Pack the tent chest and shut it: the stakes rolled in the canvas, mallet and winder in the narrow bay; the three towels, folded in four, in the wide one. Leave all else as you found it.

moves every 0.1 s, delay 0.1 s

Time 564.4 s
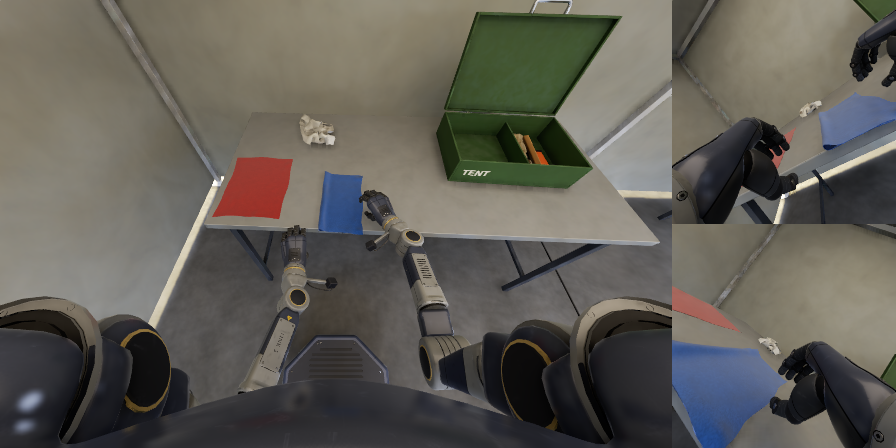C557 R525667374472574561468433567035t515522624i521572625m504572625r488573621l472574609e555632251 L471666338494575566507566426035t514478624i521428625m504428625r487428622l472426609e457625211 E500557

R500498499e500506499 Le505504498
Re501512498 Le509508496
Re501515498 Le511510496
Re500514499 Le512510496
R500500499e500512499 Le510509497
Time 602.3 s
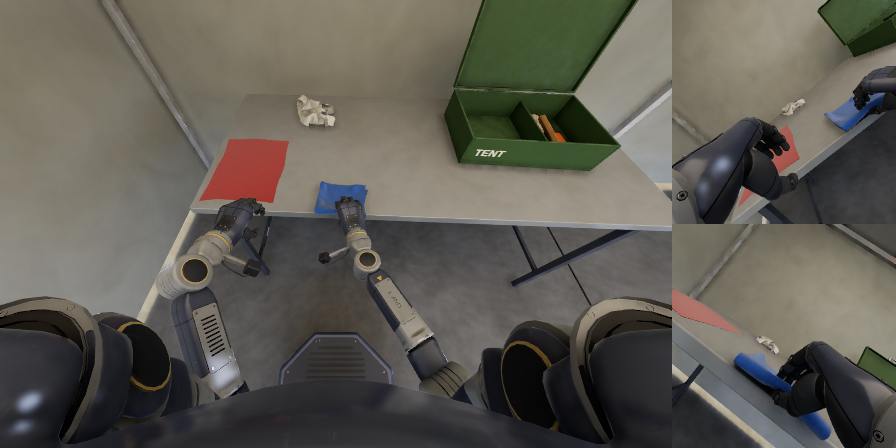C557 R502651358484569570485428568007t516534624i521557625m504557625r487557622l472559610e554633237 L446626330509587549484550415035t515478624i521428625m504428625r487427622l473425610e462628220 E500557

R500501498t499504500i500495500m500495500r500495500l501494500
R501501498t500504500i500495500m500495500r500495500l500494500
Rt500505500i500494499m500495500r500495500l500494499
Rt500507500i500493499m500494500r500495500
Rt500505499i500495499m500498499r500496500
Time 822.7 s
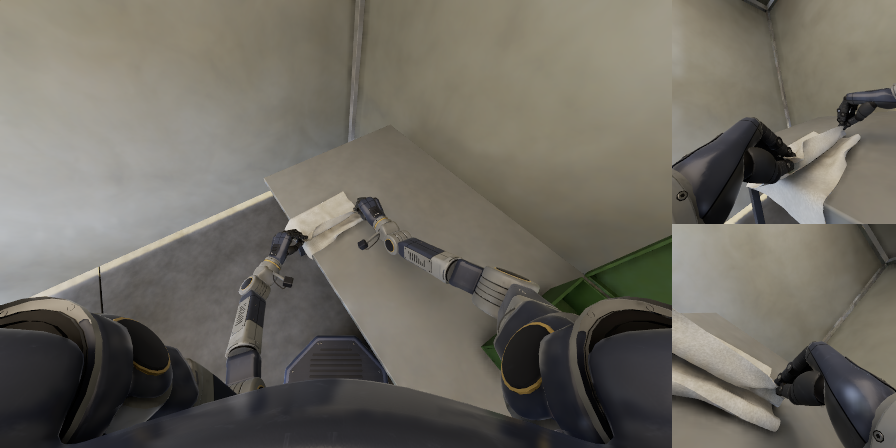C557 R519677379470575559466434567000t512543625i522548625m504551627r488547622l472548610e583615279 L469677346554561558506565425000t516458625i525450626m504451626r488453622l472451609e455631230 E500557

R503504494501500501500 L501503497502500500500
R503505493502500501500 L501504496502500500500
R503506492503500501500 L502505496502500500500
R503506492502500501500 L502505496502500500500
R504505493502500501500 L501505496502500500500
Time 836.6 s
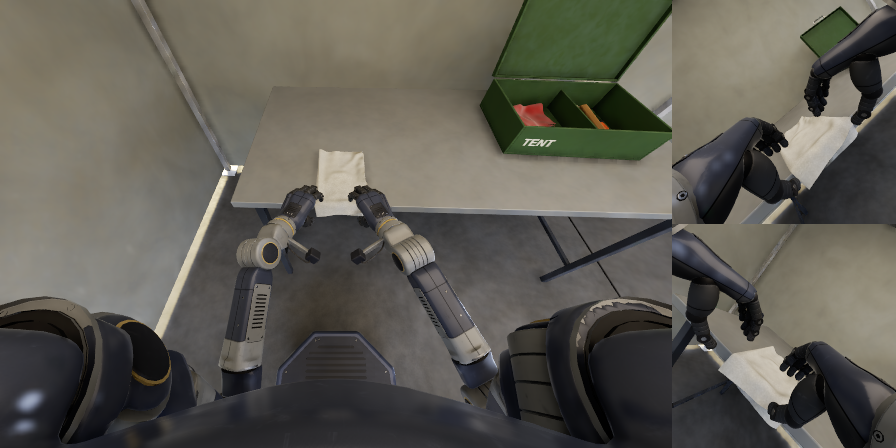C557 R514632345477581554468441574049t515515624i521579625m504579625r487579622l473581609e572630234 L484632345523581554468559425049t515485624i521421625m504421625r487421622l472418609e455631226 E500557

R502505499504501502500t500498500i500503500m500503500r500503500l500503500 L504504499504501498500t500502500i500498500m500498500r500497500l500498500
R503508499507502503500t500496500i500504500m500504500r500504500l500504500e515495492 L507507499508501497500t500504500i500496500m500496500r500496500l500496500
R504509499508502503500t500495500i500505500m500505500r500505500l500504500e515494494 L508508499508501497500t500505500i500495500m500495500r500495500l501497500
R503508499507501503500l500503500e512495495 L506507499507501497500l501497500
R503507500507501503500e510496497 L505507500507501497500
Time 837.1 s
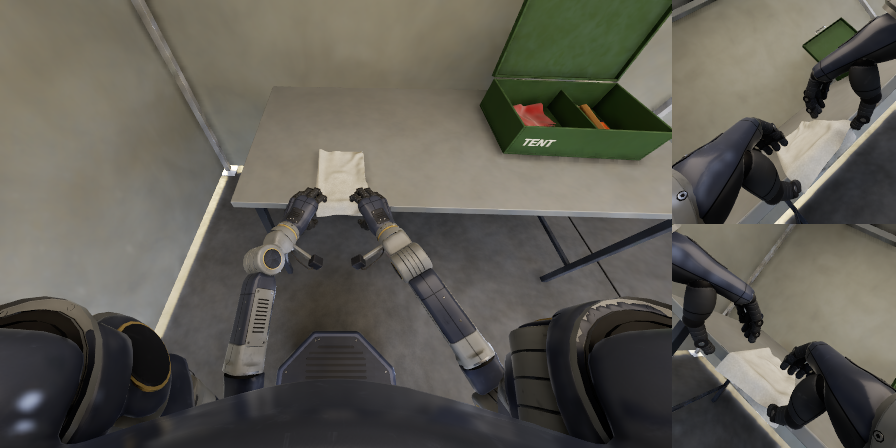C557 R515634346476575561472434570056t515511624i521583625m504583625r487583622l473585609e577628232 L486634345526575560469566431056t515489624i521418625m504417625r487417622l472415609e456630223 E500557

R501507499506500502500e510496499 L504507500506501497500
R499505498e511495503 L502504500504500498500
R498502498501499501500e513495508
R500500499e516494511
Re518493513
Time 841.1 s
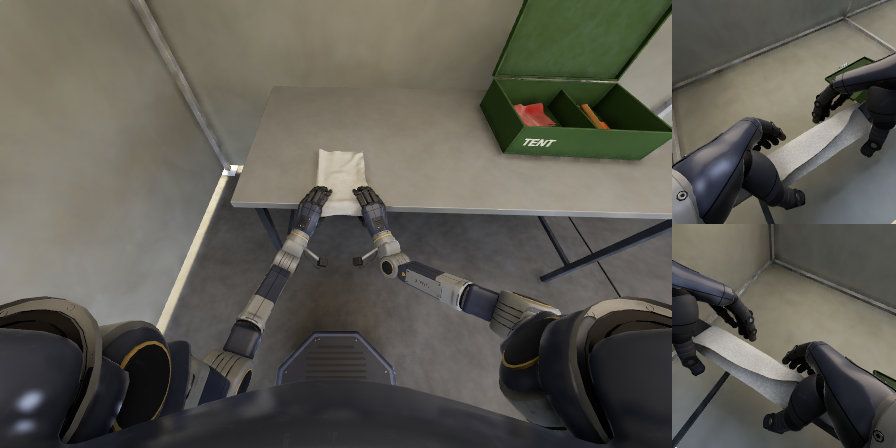C557 R518651367467541585485409538079t514500624i521594625m504594625r487595622l473593608e589617268 L490650365539541582483591463080t515501624i521406626m504405625r487405622l473407608e445633244 E500557

R500495500 L499495501
R500493498 L500494498
R500493497e501502494 L500494497
R500494496t501501500i500499500m500499500r500499500l499502499e501502494 L499495496t500498500m500501500r500505500l499501500
R499495493 L499496496t500493501i500503500m500502500r500506500l499502501
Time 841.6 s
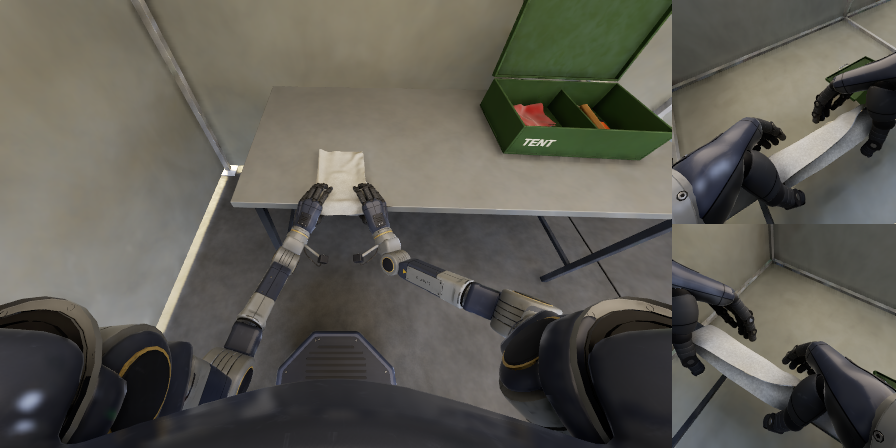C557 R518649367467541585485409538079t514500624i521594625m504594625r487595622l473593608e590617267 L490648365539541583483591463080t515501624i521406626m504405625r487405622l473407608e445633243 E500557

R499496492t500503500i500498500r500495500l500499501 L500496495t500499500i500499500m500501500r500503500l499499500
R499496491t500501500m500498500r500498500l500502499 L500497494t500493500i500504500m500502500r500503500l500499500
R500496491t500503500i500498500m500499500r500496500l500499500 L499497494t500501500i499500500m500501500r500500499l500499500
R500497491t500501500m500498500r501500500l500501500 L499496493t500494500i500504500m500502500r500503500l500502501
R500497492t500502500i500498500m500499500r500497500l500498501 L499497493t500501500i500499500m500501500r500499500l499500500
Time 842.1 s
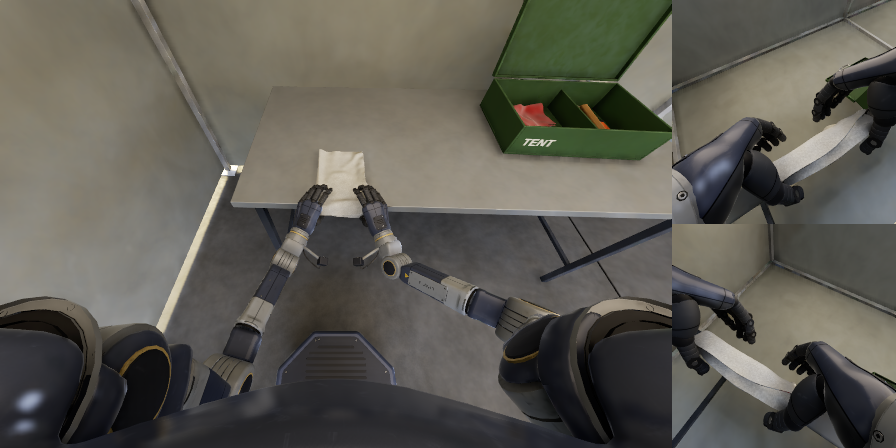C557 R518647363467541585485409538075t515502624i521592625m504592625r487591622l473592608e592617263 L490646363539541583483591463073t515496625i521408626m504408625r487411621l472409609e445633239 E500557

R499496492499500500500i500498500m500498500r500499500 L499497493499499501500t500494500i500503500m500502500r500502500l500502500
R499495494498500500500t500502500m501500500r500497500l500497501 L499496495t500500499i500503500m500504500r501500500l500499500
R500493497498500499500t500507501i500496501m500498500r500495500l500495501 L500494497498500501500t500496500i500502500m500501500r500503500l501502500
R500492499497500498500t500505500i500495500m500495500r500497500l500498500 L501493499496501501500t500501500m500501500r500501500
R500491500495500498500t500503500i500496500 L501491500495501502500t500498500i500501500m500501500r500504500l500504500
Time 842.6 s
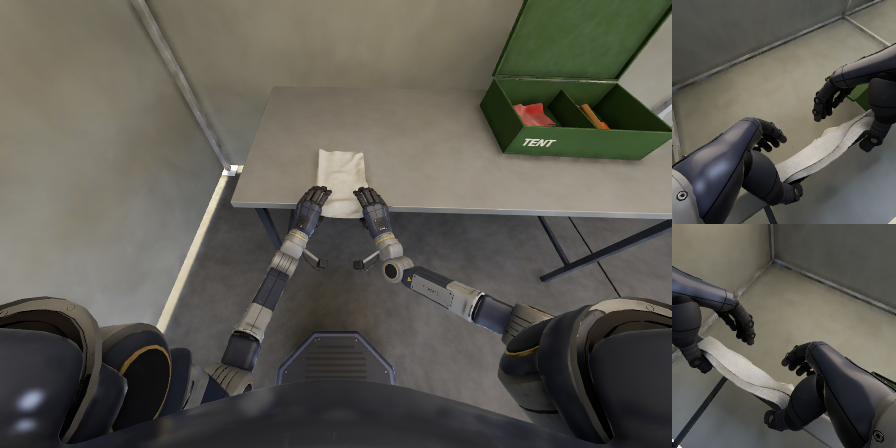C557 R518645360468543584485410540070t515505624i521589625m504591625r487588622l473589609e594617261 L490645361538543582482590461066t515492624i521412626m504411625r488412622l472410609e445633237 E500557

R499490500493500498500t500502500i500499500m500499500r500497500l500498500 L500490500494500503500t500492500i500504500m500503500
R499490500493500497500t500501500i500499500m500499500r500499500 L500490499494500503500t500498500m500505500
R499491500494500497500t500504500i500496500m500495500r500496500l500496500e497505488 L500491499494500503500t500498500i500504500m500505500r500503500l500502500
R499492500495500498500m500495500e495506488 L500493499494500503500i500504500m500505500
R499494499496500499500t500501500i500499500m500499500r500496500l500497500e495505491 L499494499496500502500t500497500i500501500m500500499r500503500l500503500
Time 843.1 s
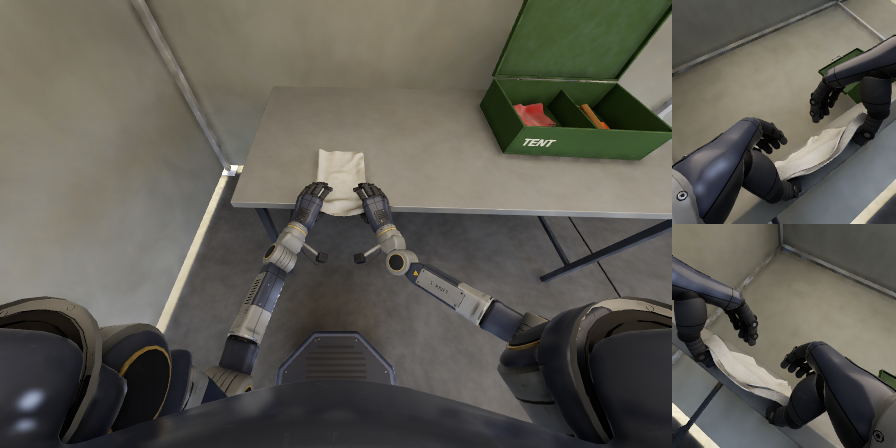C557 R517640360470555578480417551058t515510624i521583625m504584625r487583622l473584609e594619254 L490640361536555576476584450057t515488625i521416626m504416625r488417622l472415609e446633235 E500557

R500496499498500499500t500507500i500497500m500499500r500495500l500496500e497503496 Lt500501500m500501500r500501500l500501500
Rt500501500i500499500r500498500l500498500e499501499 Lt500496500i500502500m500501500r500504500l500504500
Rt500507500i500496500m500497500r500497500l500497500 Lt500501500i500501500m500500501r499500500l500501500
Rt500497500i500501500m500499500r500503500l500503500 Lt500496500i500502500m500501500r500503500l500502500
R499500499i500501500m500499500 Lt500502500m500501500r500498500l500497500
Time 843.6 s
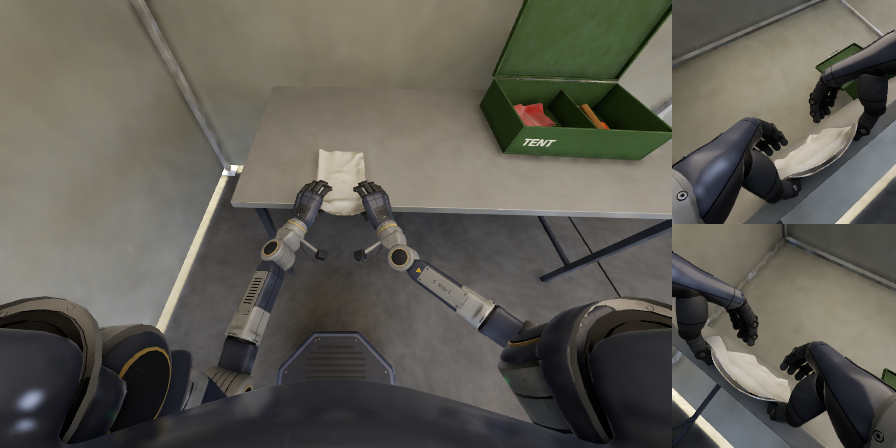C557 R518639360471558576479418554050t515516624i521580625m504582625r487578622l473580609e593619253 L490639361535557574475582448054t515486625i521418626m504417625r487420622l472419609e446633235 E500557

Rt500496500
hold
hold
Rt500501500i500499500m500499500r500499500l500499500 L500499499499499500500t500499500i500501500m500502500r500501500l500501500
R500499499499500500500t500505500i500498500r500494500l500494500 Lt500496500i500502500m500501500r500505500l500506500
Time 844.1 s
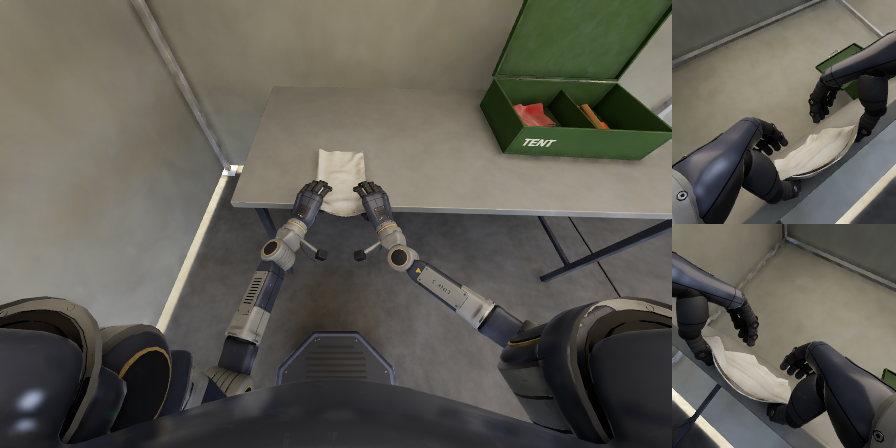C557 R517639360471558576479418554054t515512624i521581625m504581625r487582622l473583609e593619253 L490639361534558574476582448054t515488624i521419626m504419625r487419622l472416609e446633235 E500557

Rt500503500i500497500m500497500r500497500l500497500 Lt500497500i500503500m500503500r500503500l500503500
R500499498499500499500t500504500m500499500r500495500l500496500 L499500499499500501500t500496500m500501500r500505500l500505500
R500499498499500499500t500510499i500495500m500497500r500496500l500497500 L499500499498500501500t500490499i500505500m500503500r500504500l500503500
R500499498498500500500t500504500i500495500m500495500r500495500l500496500 L499499498t500496500i500505500m500505500r500505500l500505500
R500499499498500500500t500503500i500495500r500497500 L499499498499500501500t500497500i500505500r500503500l500503500
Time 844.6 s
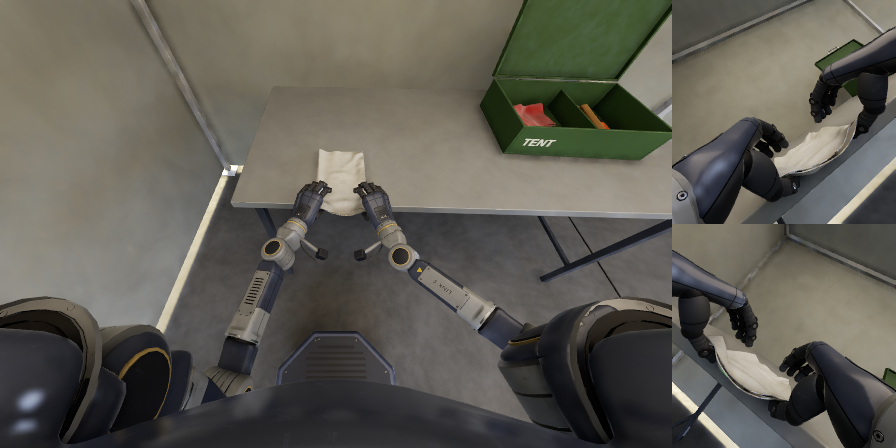C557 R518640360471560575479420556040t515522624i521576625m504577625r487574622l473577609e592620251 L490639360534560573475580446040t515479624i521424626m504422625r488426622l472423609e446633235 E500557

R501499499499500499500t500502500i500495500m500495500r500496500l500496500 L499499498498500501500t500498500i500506500m500505500r500504500l500504500
R500500498499500499500i500496500m500495500 Lt500497500m500505500
R500500498498500499500t500503500i500499500m500499500r500496500l500495500 L499500498499500501500t500498500i500502500m500501500r500505500l500505500
Ri500497500m500497500r500497500l500497500 L499501498498501501500t500492499i500504499m500502500r500505500l500505500
R500499498499500499500i500498500m500499500r500496500l500495500 Lt500496500i500505500m500505500r500505500l500505500
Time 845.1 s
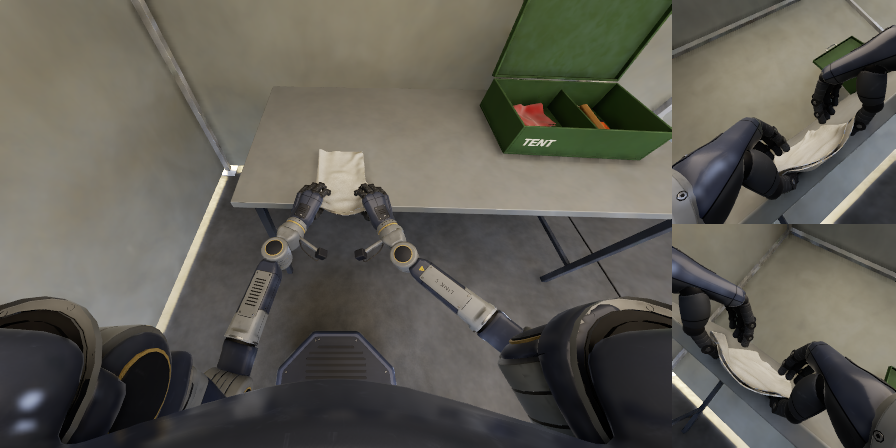C557 R518640359472562573478422558032t515524624i521571625m504572625r488569622l473571609e591621250 L490640360533563571473578443032t515476624i521430625m504428625r488432622l472430609e446632235 E500557

R500501498498500499500t500507498i500495499m500497499r500496500 L499500499499500500500t500496500m500505500
R501501498t500504500i500495500m500495500r500495500l500495500 L499500498498500501500t500498500i500504500m500505500r500504500l500504500
R501500498499500500500 L499500498t500497500i500504500m500505500
R500500498498500499500t500501501i500497500m500496500r500496500l500495500 L499501498499500501500t500497500i500505500m500505500r500504500l500504500
R500501499t500503500i500496500m500495500r500497500l500497500 L499501498499500501500t500497500m500505500
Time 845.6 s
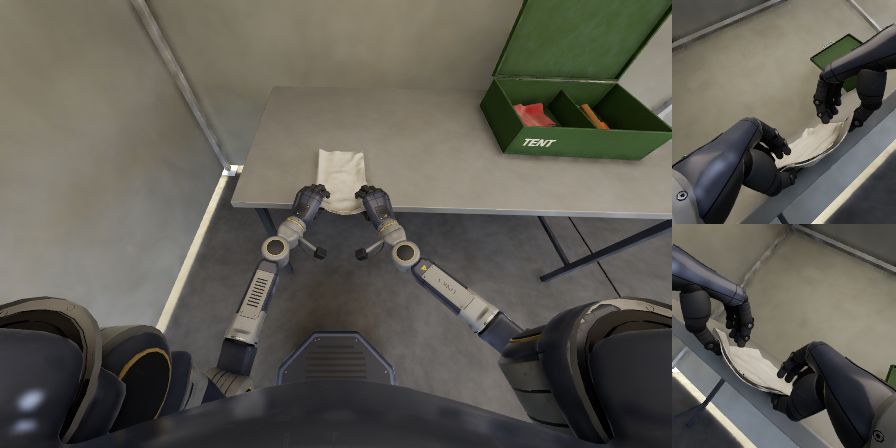C557 R518640359473565571477424561022t515528624i521565625m504566625r488563622l473565609e592621250 L489640359532565569472576441018t515470624i521438626m504436625r488437622l472435609e446632235 E500557

R500501499499500500500t500504500i500496500m500495500r500495500l500495500 L499501498498500501500t500497500i500505500m500505500r500504500l500504500
R501501498499500500500t500504500i500496500m500495500l500497500 L499501498t499496500m500505500
R501500498498500499500t500504500i500495500m500495500r500496500l500496500 L499501498499500500500i500504500m500505500r500505500l501505500
R500500498t500504500i500496500m500495500 L499500498499500500500t500496500m500504500r500503500
R500501498499500499500t499504500i500496500m500495500r500494500l500495500 L499500498499500501500t500496500i500506500m500505500r500505500l500505500
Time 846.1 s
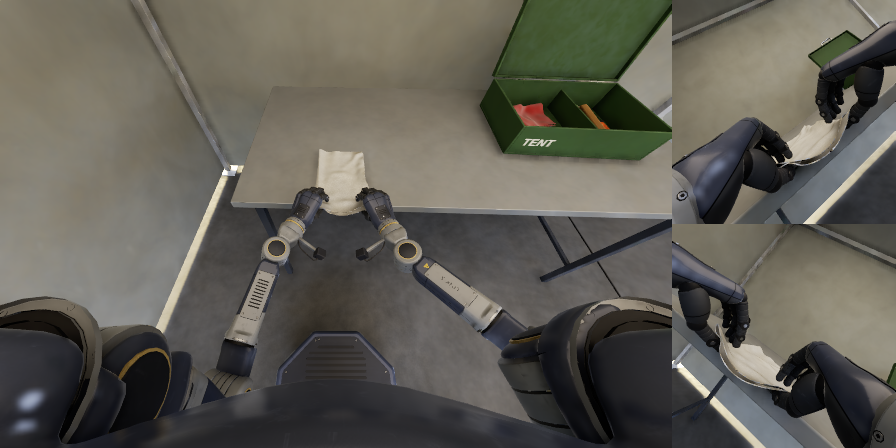C557 R519641358474567569476426563009t516534624i521558625m504558625r488557622l472559609e593620251 L489641358532567567472574439007t515466624i521443626m504443625r488443622l473441609e446632234 E500557

R500501498t499504500i500495500m500495500r500494500l500495500 L500501499499500501500t500496500i500506500m500505500r500505500l500505500
R500500498499500500500t500504500i500495500m500495500r500494500l500495500 L500500499t500496500i500507499m500505500r500506500l500505500
R500500499t500504500i500495500m500495500r500494499l500495500 Lt500496500i500507498m500505500r500506500l500505500
Rt500504500i500495500m500495500l500495500 Lt500495500m500506500r500505500l500505500
Rt500505500i500494499m500494500l500496500 L499500499t500494499
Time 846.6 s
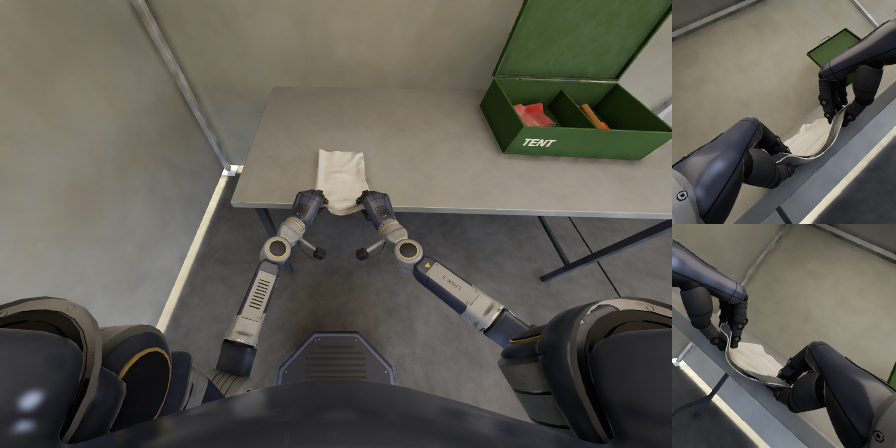C557 R519642358474568568476427564000t515537625i521553626m504552626r487548621l472551609e594619251 L489641358531568566471573438000t515463625i521449626m504450626r487451622l472449609e446632234 E500557

Rt500507499 Lt501492497m500503498
Rm500497498 Lt502484495i499509497m500505497
Rt501516495i499491497m500494497 Lt502477492i498513495m501506496
Rt502523491i498488495m501492495 Lt503477492
Rt502524491i498487495
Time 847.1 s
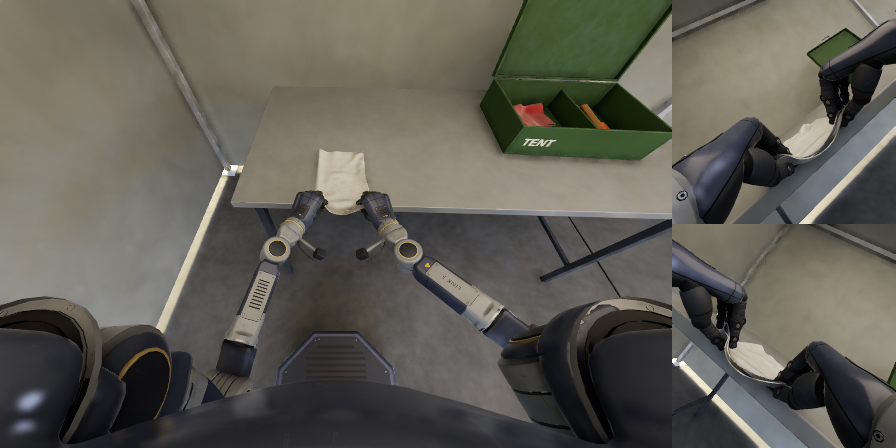C557 R519642358474568568476427564000t515537626i522551626m503551627r487547621l472549609e594619251 L489642358531568566471573438000t514462625i520449626m504450626r487453622l472451609e446632234 E500557

Li500514494m500507496
hold
hold
hold
R500497498499500499500 L500496498499500500500
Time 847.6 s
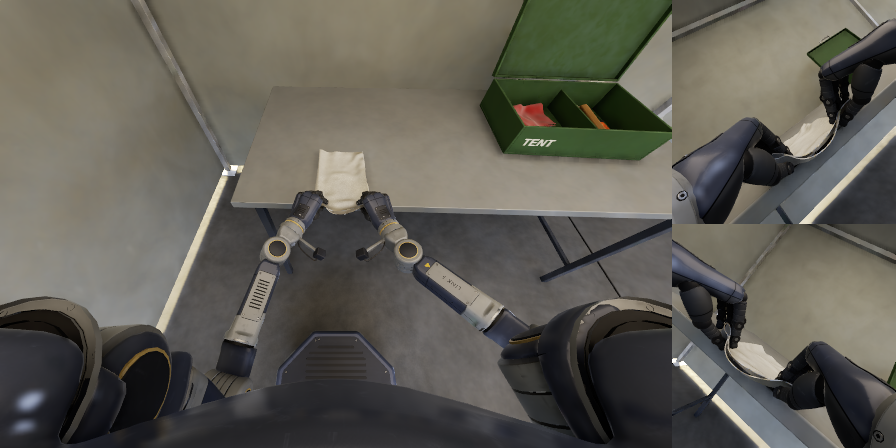C557 R519642358474568568476427564000t515538625i521551626m504550626r487547621l472549609e594619251 L489642358531568566471573438000t514461625i521448626m504450626r487453622l472451609e446632234 E500557

R500493497498500499500 L500493497498500501500
R500490496498500498500 L500491495497500502500
R500490494497500498500 L499490494497500502500
R499488493497500498500 L498489494497500502500
R500487493497500498500 L498488493497500502500
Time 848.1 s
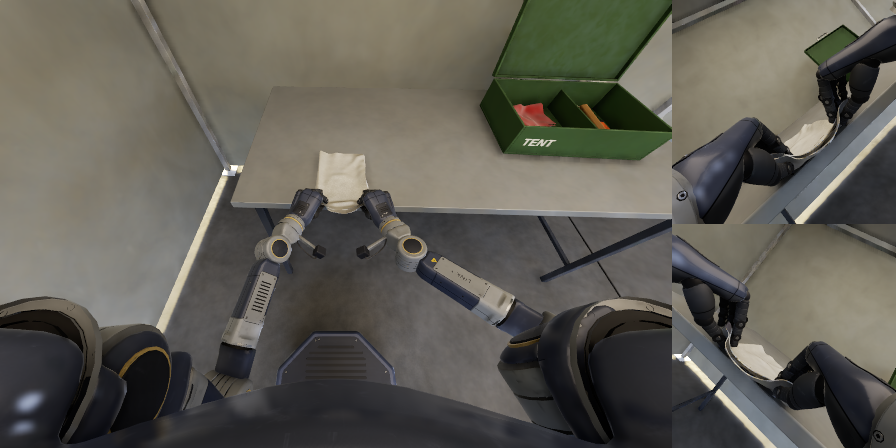C557 R519638356476572565474431567000t515538625i521551626m504550626r487547621l472549609e599614256 L488638356529572563469570435000t514461625i521448626m504450626r487453622l472451609e446632234 E500557

R500488492497500498500 L499487492498500502500
R500488492498500499500 L499488491498500501500
R499488490 L499488490
R499487488499500500500 L499487488499500501500
R499486486 L499486486499500501500
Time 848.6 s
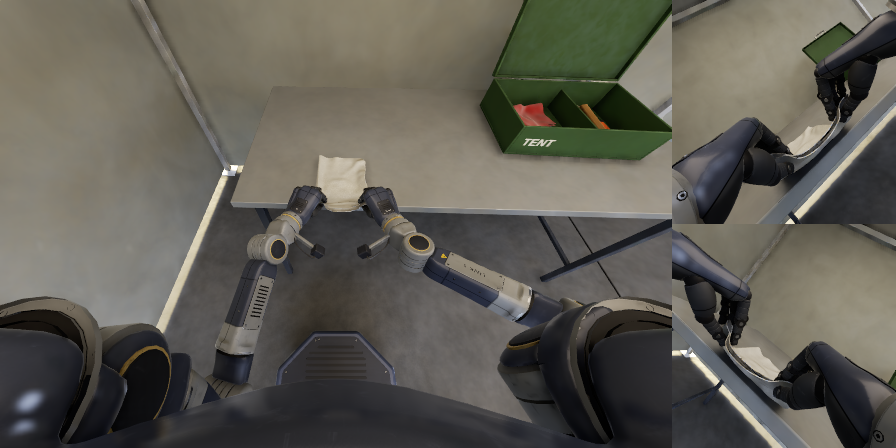C557 R519631351477575562473434570000t515538625i521551626m504550626r487547621l472549609e606606261 L488631351527575560467566432000t515461625i521448626m504450626r487453622l472451609e446632231 E500557

R499486485499500499500 L499485485499500500500
R499486484499500499500 L499485484
R499485484499500500500 L499485484499500500500
R499486484 L499486484
R499487484499500500500 L499487484
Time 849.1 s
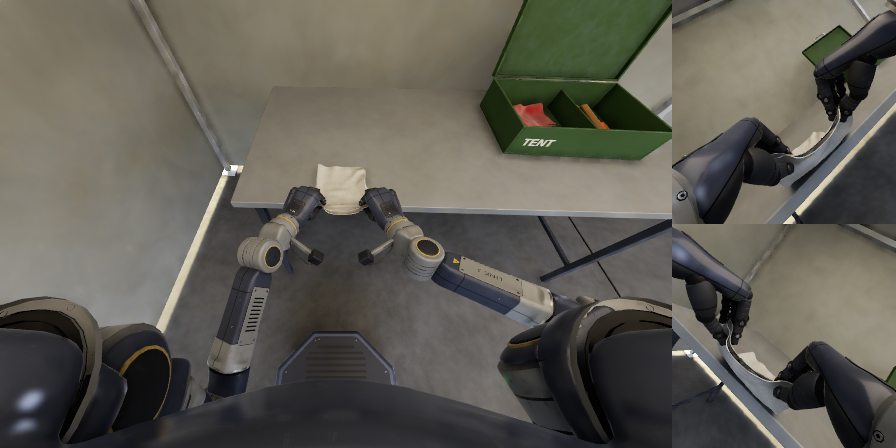C557 R519623343477576561472435571000t515538625i521551626m504550626r487547621l472549609e610602260 L488623343527576559467565431000t515461625i521448626m504450626r487453622l472451609e447631226 E500557

R499488485 L499488485499500500500
R499489486e505493500 L499489486
R499491488 L499491488e497499494
R499493491 L499494491
R500496495 L499496495
